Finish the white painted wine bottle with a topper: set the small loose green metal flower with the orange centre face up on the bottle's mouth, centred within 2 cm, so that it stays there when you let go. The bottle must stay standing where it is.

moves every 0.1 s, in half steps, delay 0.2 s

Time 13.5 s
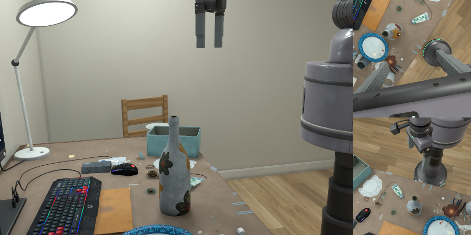C514 R525507498500600500554500584110e597407507

hold
R495506501499496502500
R485514505501490503500
R471526511500482504500
R455538513499474509490
R446546517498468511500
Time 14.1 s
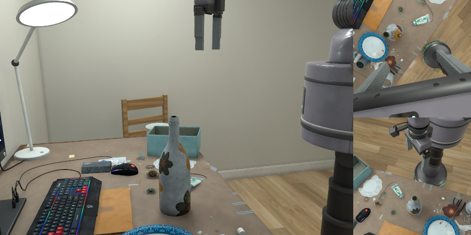C514 R522509499499600500549501587110e596408507

R446548517498466511482
R446550517498464511500
R446552517500464512474
R446552517499466513500
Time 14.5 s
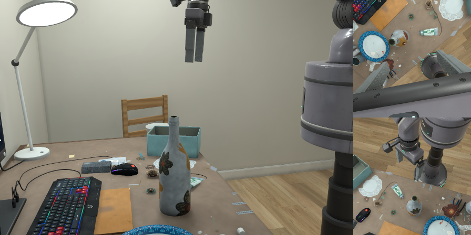C514 R511519503493600498526504596104e588414509

R446552517499466513492
R449552517499466513500
R450554515497466512493
R450554515498466511500
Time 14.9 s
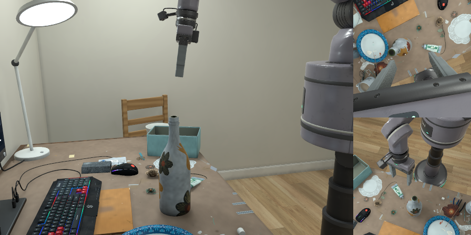C514 R500531507486599494499506600076e579422511

R450556515500464512492
R453558514499464513500
R453558514497466512500
R455560513497466512500
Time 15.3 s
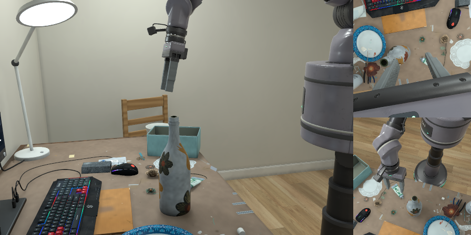C514 R489543510481598489472505596061e571433515

R458562513499466513500
R462562510499466513500
R467564509497466512500
R472568509498472511500
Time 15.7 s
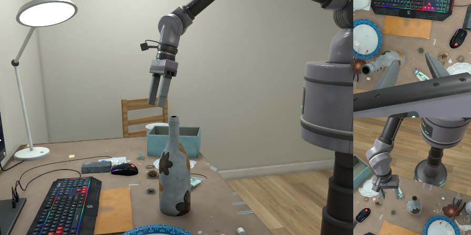C514 R480556513477596482448503585061e564447519

R475572507499482509500
R484560504500490504500
R492542502
R497524501
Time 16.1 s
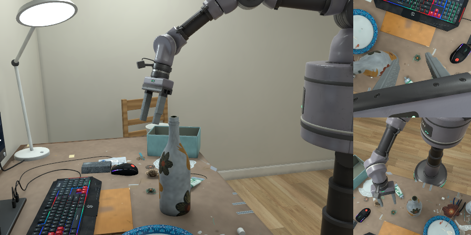C514 R474571514476594477433501574061e559464522

hold
hold
R500500500
R500504500
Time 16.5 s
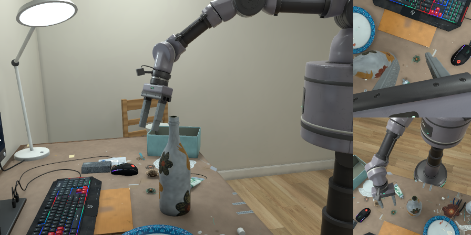C514 R473575514475594477432500574061e558470523

R500512500e500512500
R500524500e502522501
R500534500e502532501
R497542501e502542501
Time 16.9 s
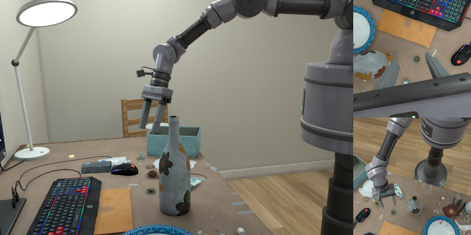C514 R474578514475594477432500574061e558471523

R500548500e499546502
R500540500e500538500
R500536500e500536500
R500534500e502534501
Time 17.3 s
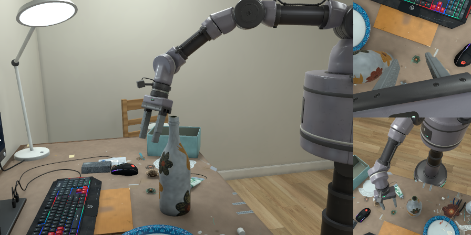C514 R473587514475594477432500574061e558480523

R500538500e502536501
R500538500e502536501
R500538500e500538500
R500538500e501538503
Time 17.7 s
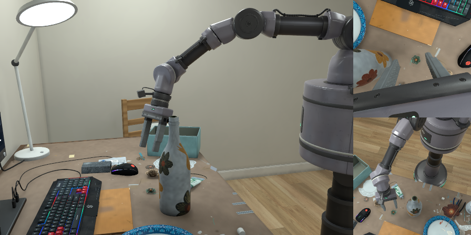C514 R473595514475594477432500574061e558488523

R500536500e500536500
R500534500e501534503
R500538500e502536501
R500536500e500536500
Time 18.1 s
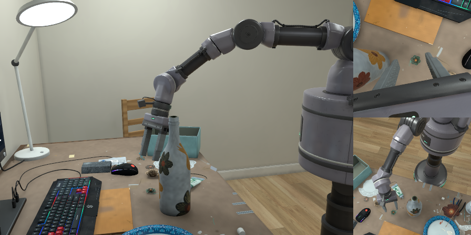C514 R473603514475594477432500574061e558497523

R500536500e500536500
R500536500e500536500
R500532500e500532500
R500532500e500532500
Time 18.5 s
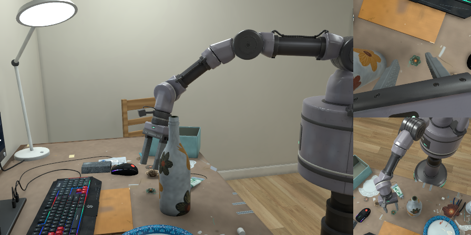C514 R473612514475594477432500574061e558505523

R500536500e502536501
R500536500e500536500
R500530500e500530500
R500522500e502522501
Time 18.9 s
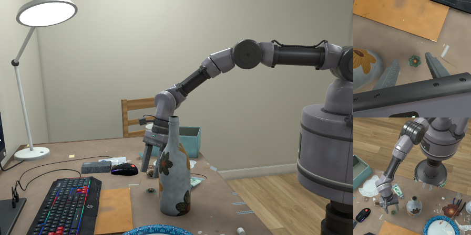C514 R473619514475594477432500574061e558513523

Re502512501
hold
hold
hold
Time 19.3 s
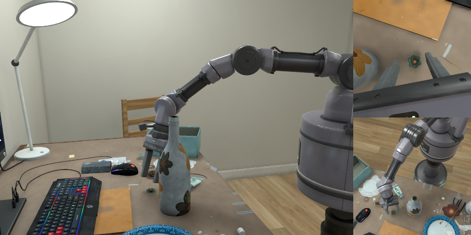C514 R473623514475594477432500574061e558518523

hold
R500510500
R499518502
R496532502
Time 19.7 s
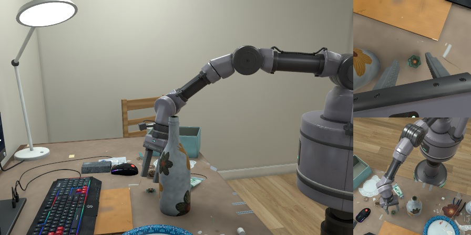C514 R473623514475594477432500574061e558518523

R499542502
R499538502
R499530502
R500522500
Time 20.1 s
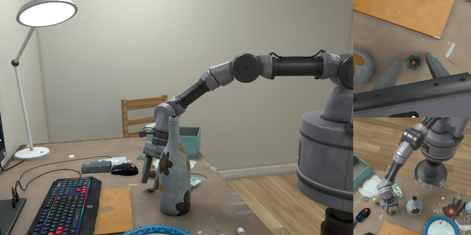C514 R473630515475594477432500574061e558524523

R500516500
hold
hold
hold
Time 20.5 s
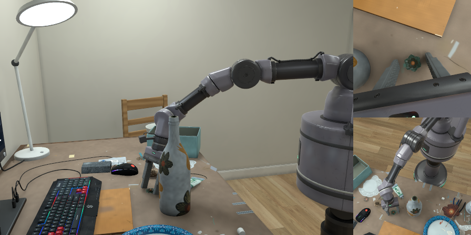C514 R473635515475594477432500574061e558529523

R500500500499500502474
hold
R500500500500500500500
hold
hold
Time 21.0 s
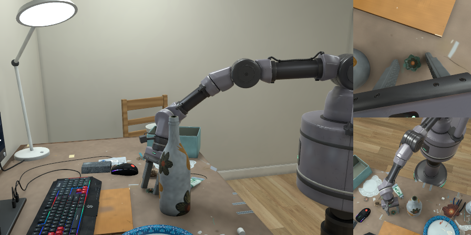C514 R473635515475594477432500574059e558529523

R500500500500500500495
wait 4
R500488500
R500472500
R500446500
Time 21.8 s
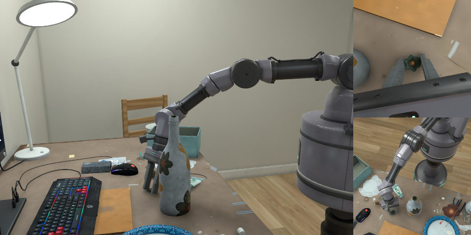C514 R473634515475594477432500574037e558529523

R501424498
R504408498
R505398496
R506394494
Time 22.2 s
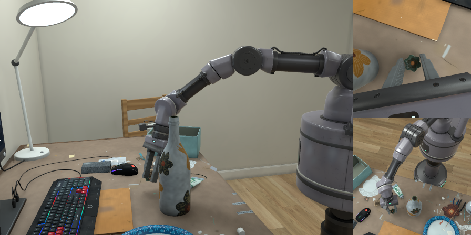C514 R473621515474594477432499574037e558518523

R507394492
R507394488
R508396486
R512396484
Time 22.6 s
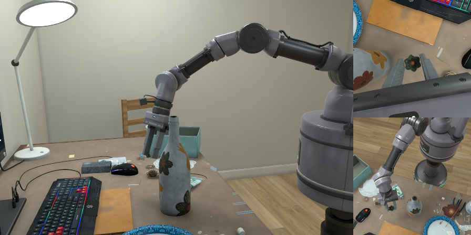C514 R474598513474594477432499574037e562500522

R514396480
R518398476
R521400471
R528406463
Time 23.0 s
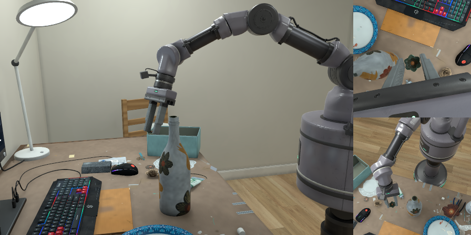C514 R477575510474594477432499574037e568485520

R533410454
R542424443
R548440433
R550462429
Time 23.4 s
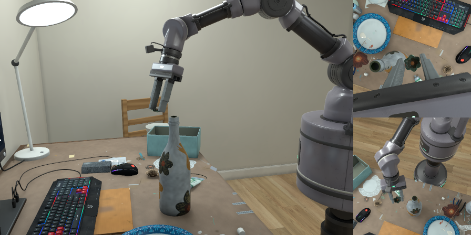C514 R483555501474594477433499574037e577472515

R548482433
R536496449
R522502469
R511502485
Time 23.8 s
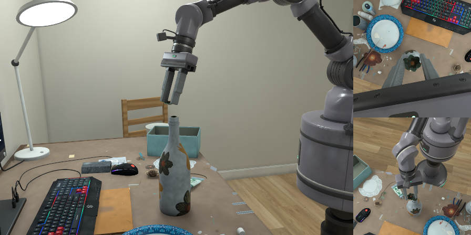C514 R493548487474594477432499574037e587462509

hold
hold
hold
R500508500
R499518502
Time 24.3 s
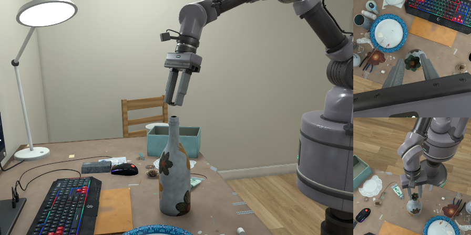C514 R495548484475594477432500574037e589461507

R499530502
R499536502
R500528500
R500518500
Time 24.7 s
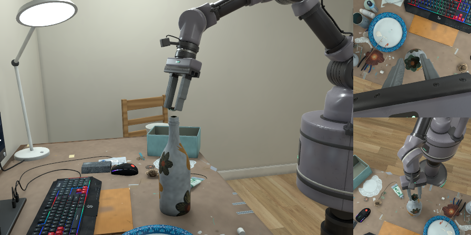C514 R495553484475594477432500574037e588462507

R500512500
R500508500
R500504500
hold
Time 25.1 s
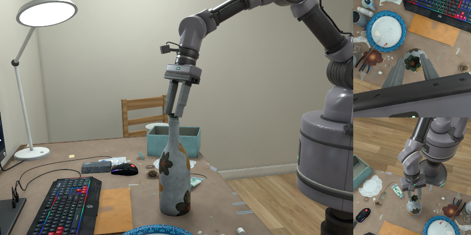C514 R495557484475594477432500574037e586463507

hold
R500502500500500500531
hold
hold
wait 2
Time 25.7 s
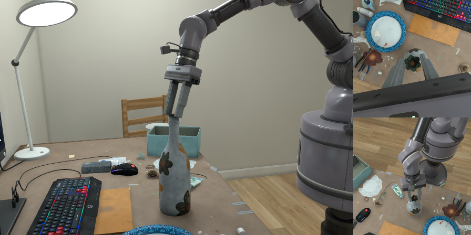C514 R495557484475594477432500574041e586463507

hold
R502492501
R503480502
R506456506
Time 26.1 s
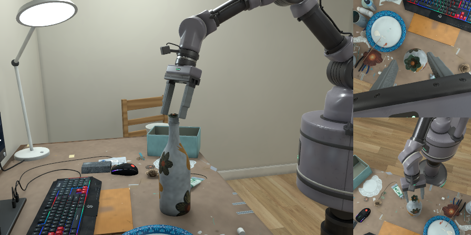C514 R495557484475594477432500574068e586463507

R508430509
R510414510
R513410510
R509422508
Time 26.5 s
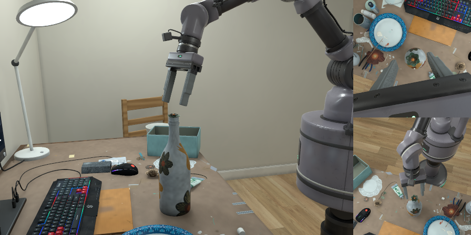C514 R497545486474594477432500574068e590460508

R506448506
R502472504
hold
hold
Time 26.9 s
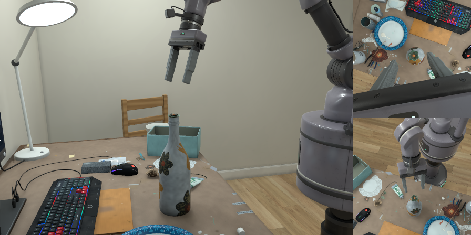C514 R499531487474594477432500574068e595456509

hold
R500500500
hold
hold
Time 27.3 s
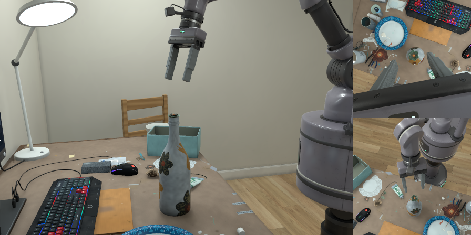C514 R499530487475594477432500574068e595456509

hold
hold
hold
hold
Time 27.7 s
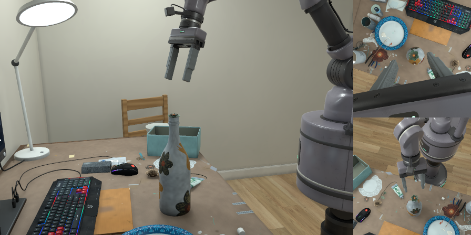C514 R499530487475594477432500574068e595456509

done
